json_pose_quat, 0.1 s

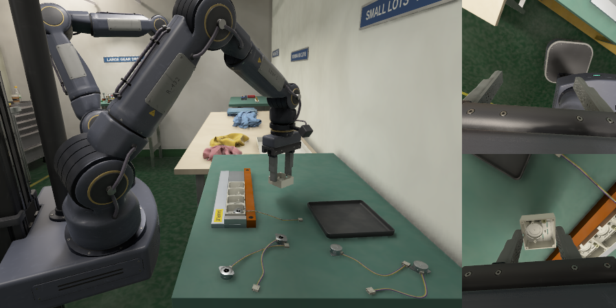R 527 -103 963, 0 0 -100, -97 -24 0, 50. L 289 339 1184, 0 0 -100, 0 -100 0, 110. Base. Camera 106 -736 1259, 37 88 -29, 92 -39 -2
{"right": {"position": [0.527, -0.103, 0.963], "rotation": [0.001, 0.786, -0.618, 0.000], "gripper": 0.050}, "left": {"position": [0.289, 0.339, 1.184], "rotation": [0.000, 1.000, 0.000, -0.001], "gripper": 0.110}, "base": [0.000, 0.000, 0.000]}

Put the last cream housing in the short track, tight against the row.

{"right": {"position": [0.502, -0.052, 0.963], "rotation": [0.001, 0.711, -0.703, 0.000], "gripper": 0.047}, "base": [0.000, 0.000, 0.001]}
